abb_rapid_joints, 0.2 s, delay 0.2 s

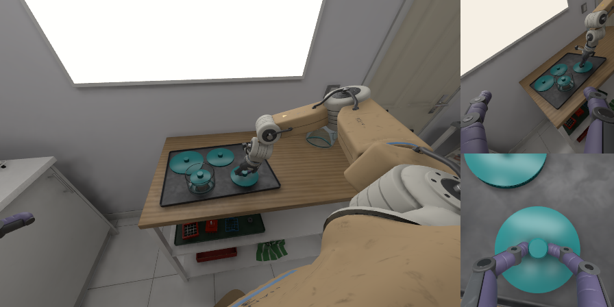R joints 100 59 -121 109 -57 -26 -116, 434 -419 938, 40 -14 -91, -32 -95 1, 20, tips 0 -18 145, 0 19 145. L joints 74 55 -25 142 -66 -3 -170, 379 124 1303, 55 -78 -30, -82 -44 -38, 126, tips 0 75 146, 0 -74 147. Torso joints 576. Base. Head -38 39. Camera 85 -54 1457, 61 -49 -63, -62 -78 0
T_ROB_R: MoveAbsJ [99.5,59.2,-120.6,109.3,-56.5,-26.0,-115.9], vmax, fine, tool0;
T_ROB_R: g_MoveTo 20.4;
T_ROB_R: Set_thumb [0.0,-17.9,145.2];
T_ROB_R: Set_index [0.0,19.1,145.3];
T_ROB_L: MoveAbsJ [74.5,55.2,-25.4,141.8,-66.4,-2.8,-170.3], vmax, fine, tool0;
T_ROB_L: g_MoveTo 126.1;
T_ROB_L: Set_thumb [0.0,74.6,146.0];
T_ROB_L: Set_index [0.0,-74.1,146.5];
Set_torso [575.6];
Set_base [0.0,0.0,0.0];
Set_head [-38.4,38.6];

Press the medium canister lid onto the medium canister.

T_ROB_R: MoveAbsJ [109.2,58.2,-116.4,112.8,-66.1,-17.8,-116.1], vmax, fine, tool0;
T_ROB_R: g_MoveTo 5.4;
T_ROB_R: Set_thumb [0.0,9.2,131.2];
T_ROB_R: Set_index [0.0,-18.2,124.2];
T_ROB_L: MoveAbsJ [74.1,55.3,-25.4,141.9,-66.2,-3.0,-170.6], vmax, fine, tool0;
Set_torso [577.0];
